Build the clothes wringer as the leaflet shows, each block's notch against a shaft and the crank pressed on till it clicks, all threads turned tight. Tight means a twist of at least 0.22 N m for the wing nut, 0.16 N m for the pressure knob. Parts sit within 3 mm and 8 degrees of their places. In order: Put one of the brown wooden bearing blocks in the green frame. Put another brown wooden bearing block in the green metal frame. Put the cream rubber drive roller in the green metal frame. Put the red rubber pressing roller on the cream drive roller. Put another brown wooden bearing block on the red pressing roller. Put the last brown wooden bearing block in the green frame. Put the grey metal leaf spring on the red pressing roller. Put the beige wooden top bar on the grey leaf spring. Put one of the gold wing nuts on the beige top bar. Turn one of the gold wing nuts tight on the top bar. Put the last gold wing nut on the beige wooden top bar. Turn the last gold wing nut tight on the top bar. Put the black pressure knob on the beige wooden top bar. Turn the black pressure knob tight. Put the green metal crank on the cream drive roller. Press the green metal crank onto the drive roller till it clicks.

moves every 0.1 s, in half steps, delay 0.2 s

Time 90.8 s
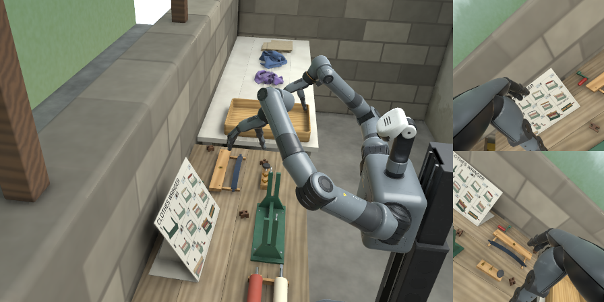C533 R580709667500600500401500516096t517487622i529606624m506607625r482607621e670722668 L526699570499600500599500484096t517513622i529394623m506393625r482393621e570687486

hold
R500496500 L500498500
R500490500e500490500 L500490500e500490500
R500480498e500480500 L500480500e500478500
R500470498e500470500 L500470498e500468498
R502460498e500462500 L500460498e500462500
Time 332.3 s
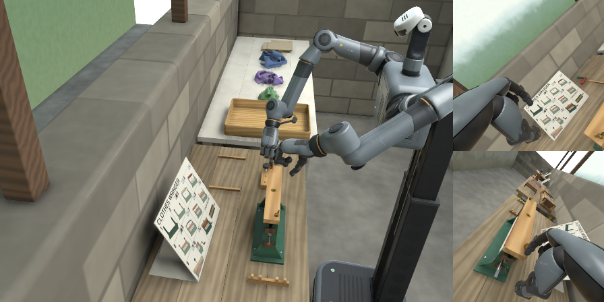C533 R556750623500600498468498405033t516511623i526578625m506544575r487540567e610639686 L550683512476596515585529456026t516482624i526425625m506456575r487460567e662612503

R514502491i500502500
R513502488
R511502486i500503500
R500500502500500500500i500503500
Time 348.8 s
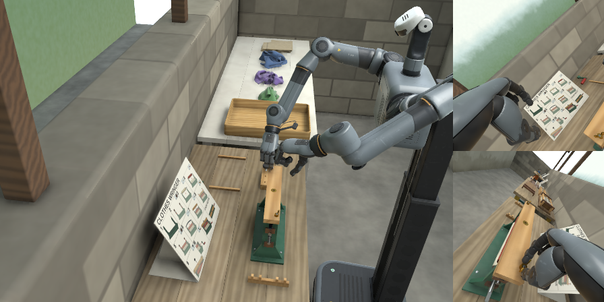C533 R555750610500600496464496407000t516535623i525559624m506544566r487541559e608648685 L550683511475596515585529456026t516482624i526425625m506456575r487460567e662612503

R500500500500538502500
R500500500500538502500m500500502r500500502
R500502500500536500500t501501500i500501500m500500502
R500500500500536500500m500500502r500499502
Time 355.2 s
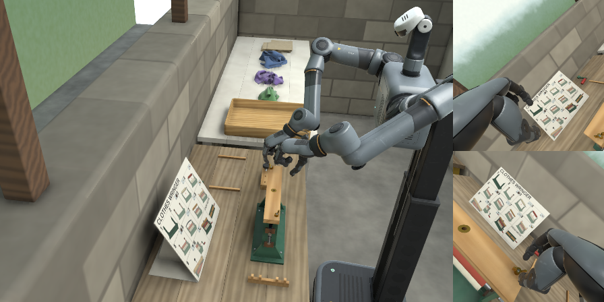C533 R556744611496600498401496491011t517527623i525566625m506544575r487540567e609650688 L550683512475596515585529456026t516482624i526425625m506456575r487460567e662612504

R500502502498466500500t501512497i499489497m500500497r500500498
R500500502500466500500t500498500i500502500m500500501r500499500
R500498502500466500500m500500501
R500498500498466500500i501509503e505488507
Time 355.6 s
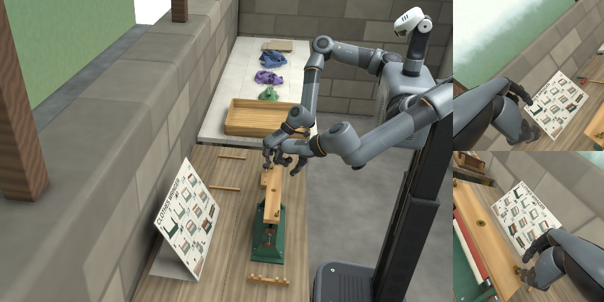C533 R556744611496600497406495466000t518536622i524556622m506544573r487541565e611649692 L550683511475596515585529456026t516482624i526425625m506456575r487460567e662612504

R500500500498468500500r500500501
R500500500500468500500
R500500500500466500500
R500500500498466500500
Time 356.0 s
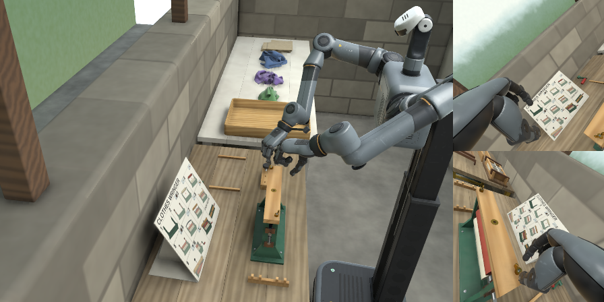C533 R556744611497600495418495444010t517528623i525565625m506544575r487540567e612647694 L550683511475596515585529456026t516482624i526425625m506456575r487460567e662611503

R500500502500466498500
R500500500500466498500
R498498500500466500500
R500500500500466500500
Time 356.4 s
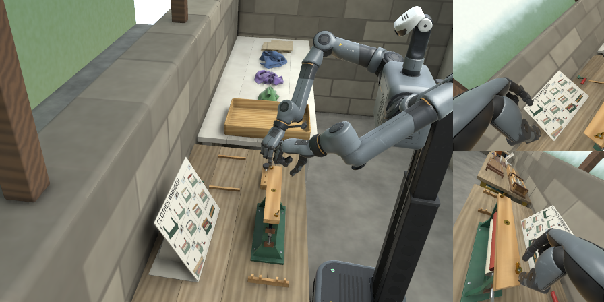C533 R556744611499600495435495424010t517527623i525565625m506544575r487540567e612644693 L550683512475596515585529456026t516482624i526425625m506456575r487460567e662611503

R500500500500468500500
R500500500498468500500
R502500500498466498500
R500498500500466500500
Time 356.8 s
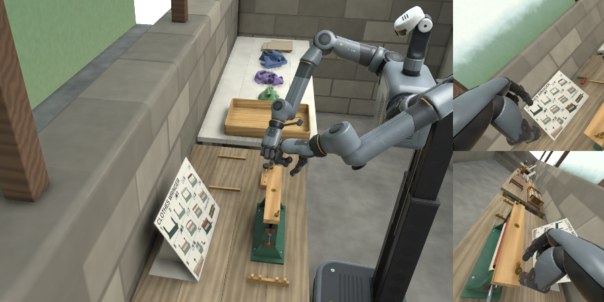C533 R556744610500600494456495410010t517527623i525565625m506544575r487540567e610641688 L550683511475596515585529456026t516482624i526425625m506456575r487460567e662611503

R500498500500466500500
R500500498500466500500
R500500500500466500500
R500500500500466498500
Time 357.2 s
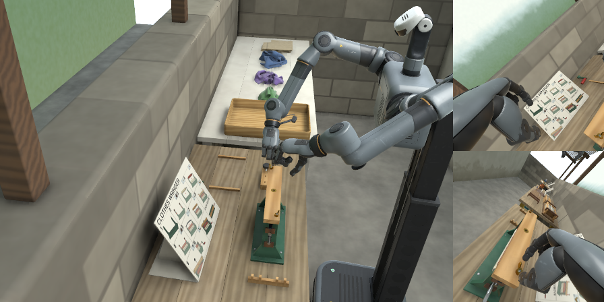C533 R556743610501600494480494402010t517527623i525565625m506544575r487540567e609641683 L550683511475596515585529456026t516482624i526425625m506456575r487460567e662611503

R500500500500468498500e491522482
R500500500500468500500
R500502500500466500500e492532488
R500500500500466500500e492534488
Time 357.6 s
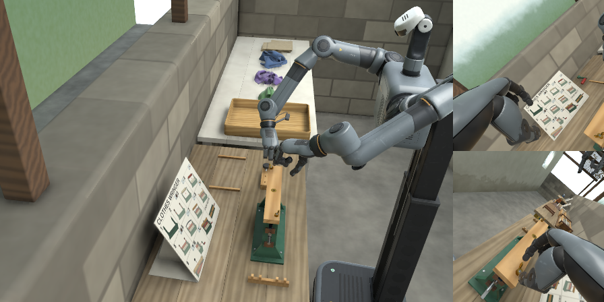C533 R556744610503600494505494400010t517527623i525565625m506544575r487540567e607644679 L550683511475596515585529456026t516482624i526425625m506456575r487460567e662612503

R500502500500466500500e493534484
R500500502500466500500e493538484
R500500500500468498500
R500500500502468498500e494536476
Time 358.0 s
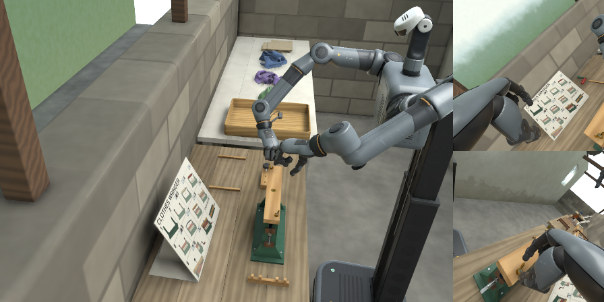C533 R556744610504600495531494405010t517527623i525565625m506544575r487540567e605651676 L550683511475596515585529456026t516482624i526425625m506456575r487460567e662611504

R500500498500466500500
R500500500500466500500
R500500500500466500500
R500500500500466500500
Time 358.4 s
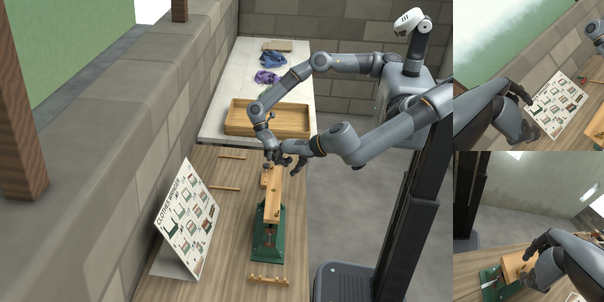C533 R556744610505600496554494416010t517527623i525565625m506544575r487540567e604659671 L550683511475596515585529456026t516482624i526425625m506456575r487460567e662612504

R500500498502466500500
R500500498502468500500
R500502500500470500500
R500508500500472500500
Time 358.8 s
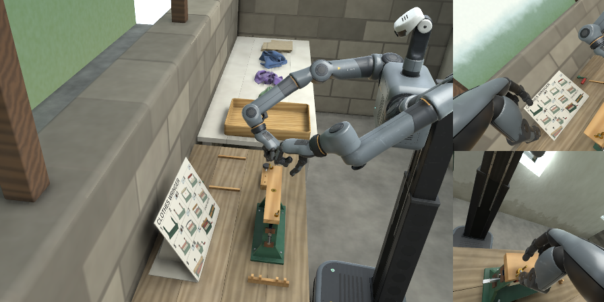C533 R556744610505600497574494432010t517527623i525565625m506544575r487540567e604665662 L550683511475596515585529456026t516482624i526425625m506456575r487460567e662612504

R502518498500480500500
R505526497e514546468
R504526499502498500500e514536480
R502518500e517536487
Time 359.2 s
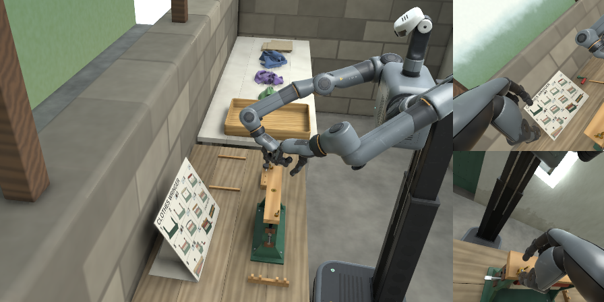C533 R556746610506600497584494446010t517527623i525565625m506544575r487540567e606676653 L550683511475596515585529456026t516482624i526425625m506456575r487460567e662612504

R502512502e511526494
Re504508499
Rt500501501
R502500500
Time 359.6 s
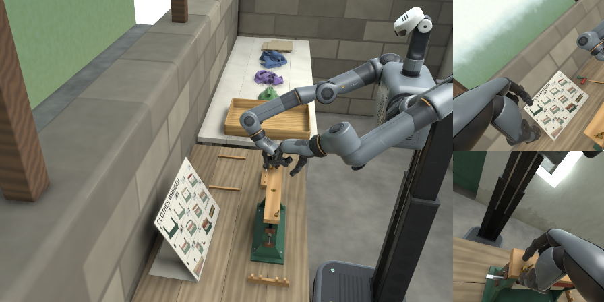C533 R556750610506600498584494446011t516527623i525565625m506544575r487540567e609683650 L550683511475596515585529456026t516482624i526425625m506456575r487460567e662612504

hold
Rt501502500
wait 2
Rt501505499i500497499
Rt501512497i499491497m500500499r500501498
Rt502519495i498484495m500500497r500500497
Rt503525492i498480492r500500497
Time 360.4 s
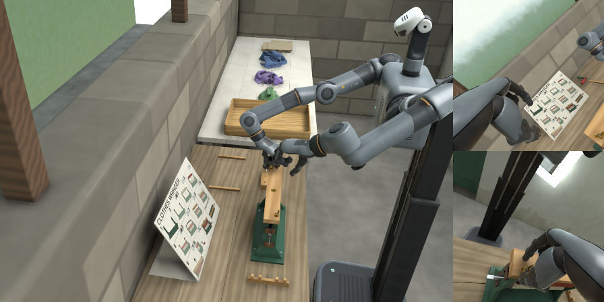C533 R556750610506600499584494446011t516527624i525564625m506544575r487540567e609683650 L550683511475596515585529456026t516482624i526425625m506456575r487460567e662612504

Ri499486494m500500497r500500497
Rt501497501i501511504m500500503r500500503
R503498496500502500500t502495501i501513505e500494502
R498500491500510502500i501515505r500500503e489468512
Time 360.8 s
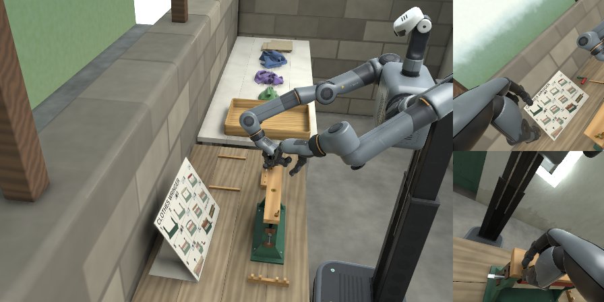C533 R556750610506600499584494446000t515535623i524551621m506544572r487540563e609683650 L550683512476596515585529456026t516482624i526425625m506456575r487460567e662612504

R492502490499520504500t502497501i500506502e483462525
R493500495500528502500t501500501i500499500e481454543
R494500501498534502500t500501500i500497499
R495498503498536502500i500497499
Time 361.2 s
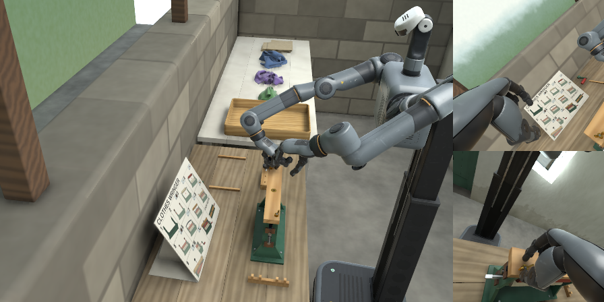C533 R555750609505600498580495440008t517530624i525565626m506544575r487540567e607678653 L550683511475596515585529456026t516482624i526425625m506456575r487460567e662611503

R500498502498536500500
R502500500500538500500
R500500500500538500500
R500500502498536500500
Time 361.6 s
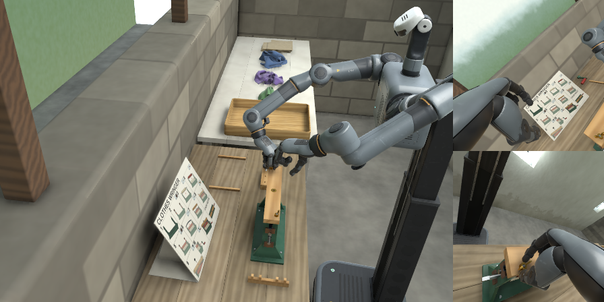C533 R555750609504600497562495422005t517531624i525562625m506544575r487540567e604668664 L550683512475596515585529456026t516482624i526425625m506456575r487460567e662612504

R500500502498536500500t500501500
R499500504498538500500
R502498502500538502500
R502498502500536502500
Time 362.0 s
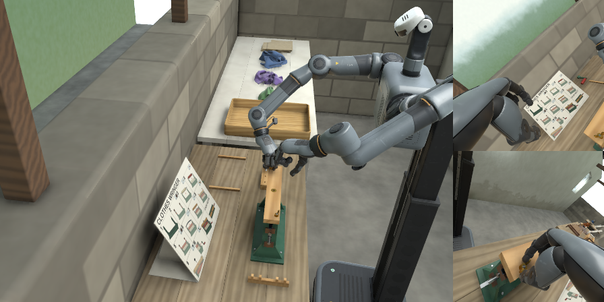C533 R554750609503600496538495407005t516531624i525562625m506544575r487540567e605663674 L550683511475596515585529456026t516482624i526425625m506456575r487460567e662612504

R502500502498536500500i500499500
R502500502498538500500t504502500
R504500501500538500500
R506500501500536498500t506502500i500499500
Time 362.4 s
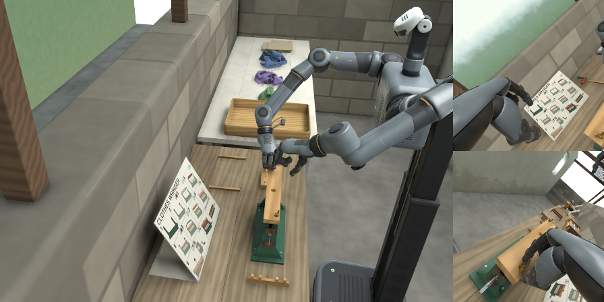C533 R554750609501600495511495401006t513530624i525562625m506544575r487540567e606658682 L550683511476596515585529456026t516482624i526425625m506456575r487460567e662612504

R508500502498536498500t508502500
R508500502498538500500
R510500500500538500500t510501500
R515500499500538498500t511501499i500499499
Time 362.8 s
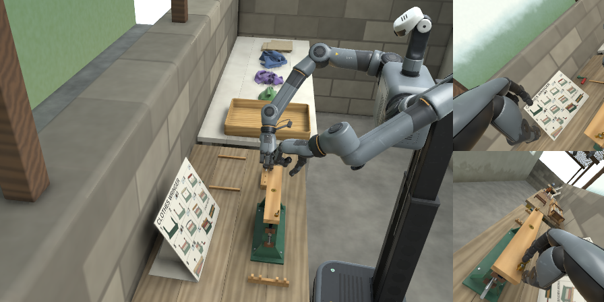C533 R553750609500600494483494402004t512532623i525561625m506544575r487540567e608655687 L550683511476596515585529456026t516482624i526425625m506456575r487460567e662612504

R516500499498536498500t512500500
R517500497498526498500t511499500
R507500497500518500500
R500502498500512498500t502501500i500501501
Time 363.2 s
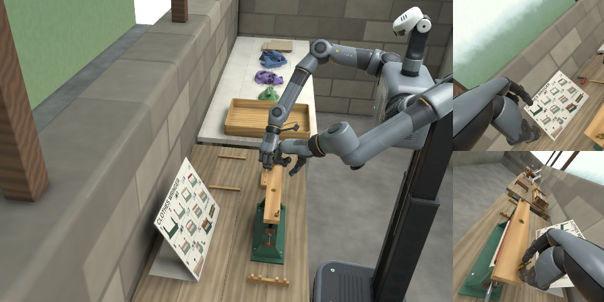C533 R554750610499600494456494410004t520532623i525560624m506544575r487540567e610652690 L550683512476596515585529456026t516482624i526425625m506456575r487460567e662612504

R498502498500512498500t501501500
R500502498500512500500t500501500
R502500498500514500500t499502500
R502500498500522500500t498502500
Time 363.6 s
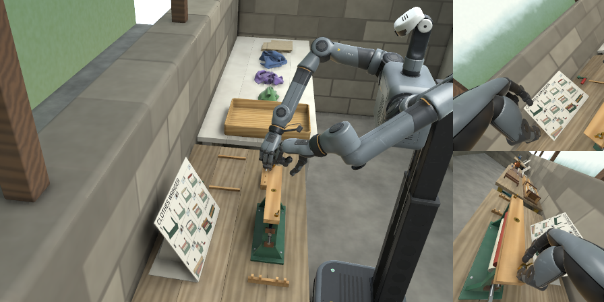C533 R555750610499600494446494416005t522530624i525561625m506544575r487540567e610650690 L550683512476596515585529456026t516482624i526425625m506456575r487460567e662612504

R502500498500530500500t497503500
R500502498500536500500
R500502498500538500500t499503500
R501500496500538500500t499503499
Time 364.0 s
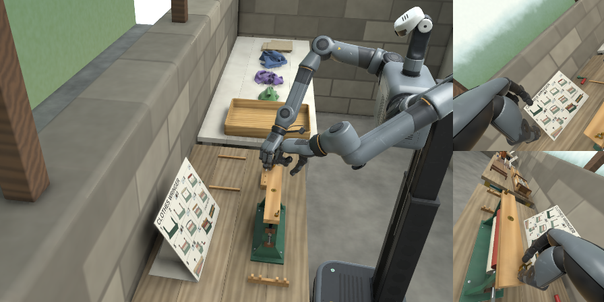C533 R555750610498600494433494426006t519530624i525561625m506544575r487540567e610648689 L550682512475596515585529456026t516482624i526425625m506456575r487460567e662612504

R501500496500534500500t500504499
R500502498502520500500
R500502498502508500500
Rt502504499
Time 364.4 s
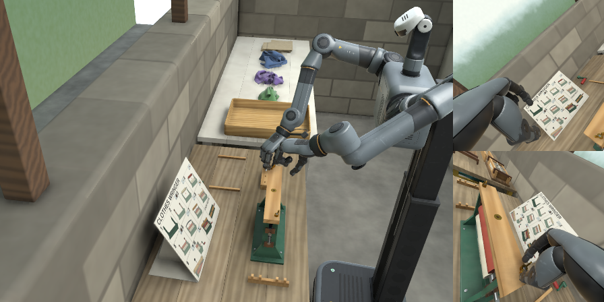C533 R555750610497600495415495447006t516530624i525561625m506544575r487540567e609645686 L550683512475596515585529456026t516482624i526425625m506456575r487460567e662612504

R498500498
R498500498500500502500t503504499
R499500496500512502500t503504499
R499500496500524500500
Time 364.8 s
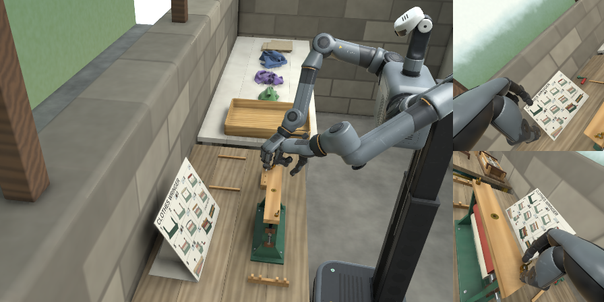C533 R555750610497600496413495450005t516531624i525561625m506544575r487540567e609644685 L550683512475596515585529456026t516482624i526425625m506456575r487460567e662612504

R501500494500530500500
R499498494500532500500
R499498496500532500500
R499500496500532500500
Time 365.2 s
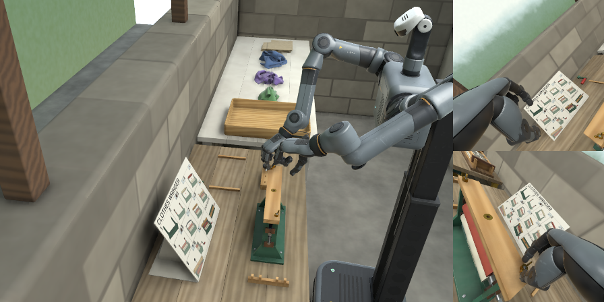C533 R555750610496600496407495464005t516531623i525561625m506544575r487540567e608644683 L550682512475596515585529456026t516482624i526425625m506456575r487460567e662612504

R499498496500532500500t503504499
R499498494500530500500e493498472
R499500494500518500500
hold
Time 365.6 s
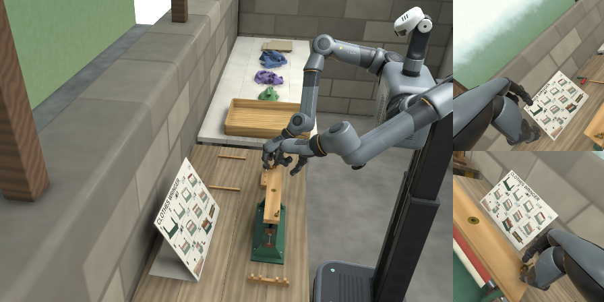C533 R556750610496600497401495487004t517531623i525561625m506544575r487540567e607644680 L550683512475596515585529456026t516482624i526425625m506456575r487460567e662612504

Rt502503500
hold
R496498497500498502500t502500500i500502500
R496498497500484502500t502493500i501508500
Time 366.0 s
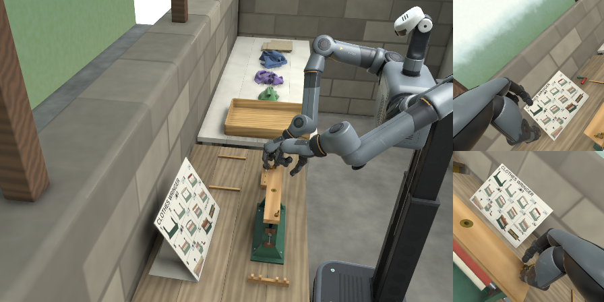C533 R556750610495600497400495495004t517532623i525561625m506544575r487540567e607644677 L550683511475596515585529456026t516482624i526425625m506456575r487460567e662611503

R496498497500470500500t502485500i501513500
R498500500502464500500t502484500
R499502504502462500500t500489500
R499498504500462500500t498497500e506498520
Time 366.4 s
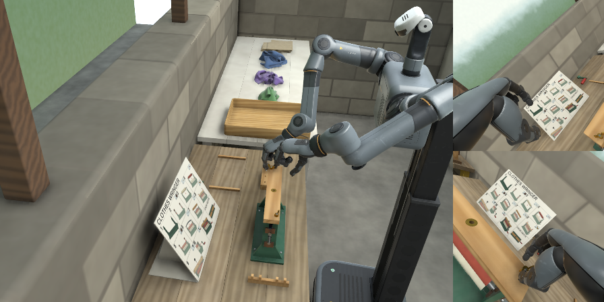C533 R555750609495600496401495484013t518526624i525568625m506544575r487540567e607644680 L550683511475596515585529456026t516482624i526425625m506456575r487460567e662611503

R499494504500464500500
R500488502500468498500
R500482502500472498500
R500468502500478500500
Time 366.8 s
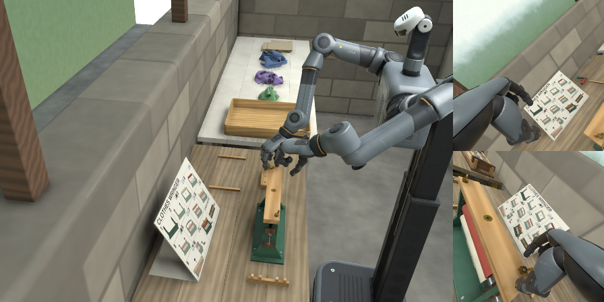C533 R555749610496600496410494457026t517517624i526575625m506544575r487540567e608643684 L550683512475596515585529456026t516482624i526425625m506456575r487460567e662612503

R500458500498482500500
R500454500498488500500
R500460500500494500500
R500476500
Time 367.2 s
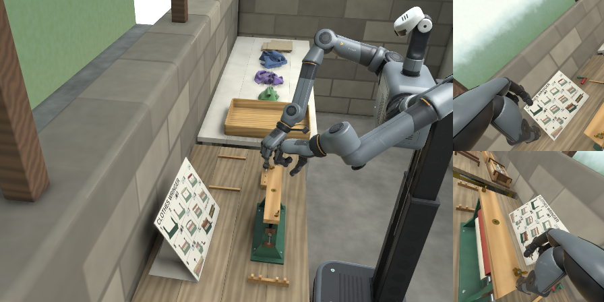C533 R555743610497600495419495442025t517517624i526575625m506544575r487540567e611639687 L550683511475596515585529456026t516482624i526425625m506456575r487460567e662612504

hold
hold
hold
R501502504500492500500
